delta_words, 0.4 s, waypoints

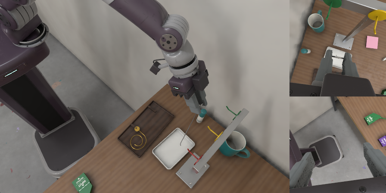R -478 459 250, 39 91 16, 37 1 -93, 94. L 141 509 271, 39 86 -32, -64 0 -77, 22. Camera 871, -1 86 51, 100 2 0

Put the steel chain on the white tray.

R right 0 tipaway 0 L left 20 down 14 away 1 tipaway 2 ccw 2 tipleft 2 close 1
